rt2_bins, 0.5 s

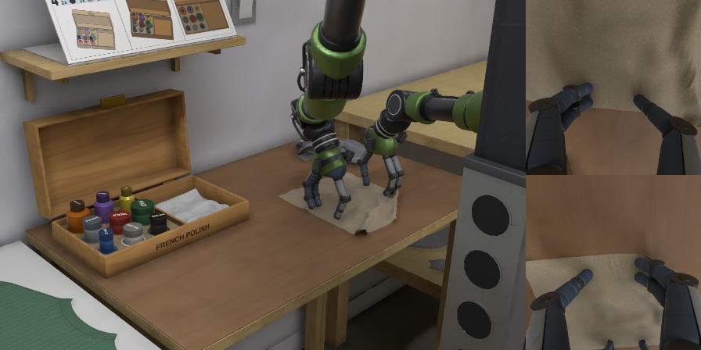R 429 -286 837, -2 0 -100, -100 0 2, 58, tips 0 -38 146, 12 38 147, -12 37 146. L 417 -87 837, 2 0 -100, -100 0 -2, 57, tips 0 37 145, 12 -36 146, -12 -36 146. Base. Camera -586 965 1527, 70 -60 -39, -65 -76 1

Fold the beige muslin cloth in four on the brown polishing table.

0 128 128 127 128 128 128 137 128 128 128 128 128 128 128 128 128 127 129 128 129 129 128 138 128 129 129 128 128 128 128 128 128 128 128 128
